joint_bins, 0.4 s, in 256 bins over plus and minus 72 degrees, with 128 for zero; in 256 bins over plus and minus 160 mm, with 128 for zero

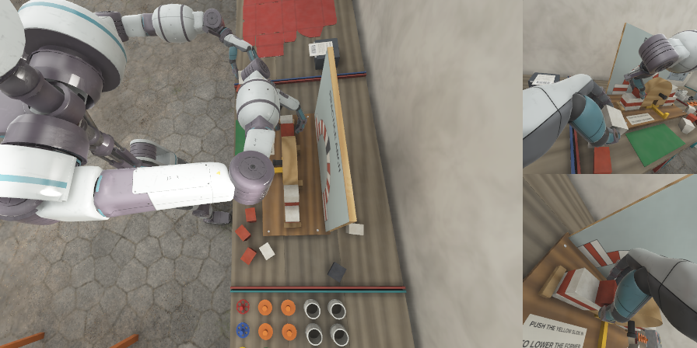R joints 81 -3 -104 87 38 -115 90, 574 155 127, -4 -54 -84, 98 -17 7, 63, tips 20 15 153, 30 96 155, 5 100 155. L joints -32 49 28 112 116 -49 -19, 397 420 160, 4 -76 -65, -98 9 -17, 49, tips 21 -22 153, 30 -91 155, 5 -91 155. Torso joints 563. Base. Camera 557 -330 1024, -10 30 -95, 99 -2 -11

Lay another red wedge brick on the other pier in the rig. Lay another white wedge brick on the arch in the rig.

134 135 131 146 129 129 124 161 128 127 128 128 130 128 128 130 128 146 137 106 124 126 137 145 72 128 128 127 128 128 128 128 128 128 128 128 128 128
